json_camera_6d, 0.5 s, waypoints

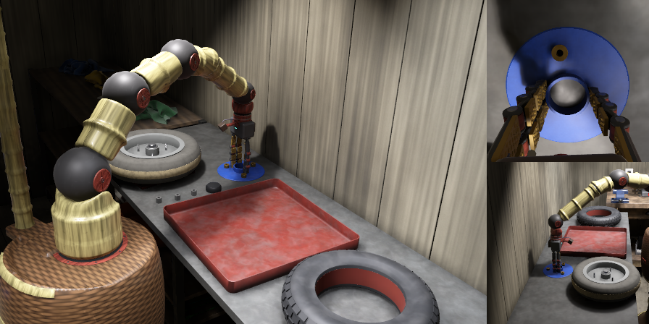R -8 11 1943, -3 91 42, 54 37 -76, 56. Base. Camera 849, 3 -91 -42
{"arm": {"position": [-0.008, 0.011, 1.943], "rotation": [0.844, -0.204, 0.496, 0.536, 0.367, -0.761], "gripper": 0.056}, "base": [0.000, 0.000, 0.000]}

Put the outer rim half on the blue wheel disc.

{"arm": {"position": [-0.008, 0.010, 1.943], "rotation": [0.844, -0.204, 0.496, 0.535, 0.366, -0.761], "gripper": 0.067}, "base": [0.000, 0.000, 0.000]}
